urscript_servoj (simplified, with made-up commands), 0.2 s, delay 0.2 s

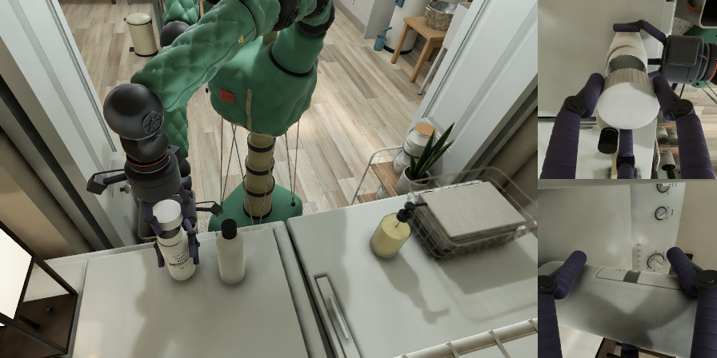R joints -16 75 46 22 136 29 -107, 736 247 90, 68 68 -27, -18 52 84, 85. L joints 1 57 10 38 -21 74 167, 727 227 248, 1 0 -100, -30 -95 -1, 56. Torso joints 438. Camera 930 556 754, -59 -31 -75, -53 85 6
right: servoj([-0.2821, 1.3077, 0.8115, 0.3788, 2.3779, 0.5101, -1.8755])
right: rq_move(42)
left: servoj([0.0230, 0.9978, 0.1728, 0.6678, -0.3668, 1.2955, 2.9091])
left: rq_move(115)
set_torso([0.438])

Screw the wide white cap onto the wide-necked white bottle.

right: servoj([-0.2748, 1.3235, 0.8063, 0.3856, 2.3677, 0.5295, -1.8822])
right: rq_move(66)
left: servoj([0.0265, 1.0068, 0.1783, 0.6694, -0.3693, 1.2909, 2.9121])
left: rq_move(140)
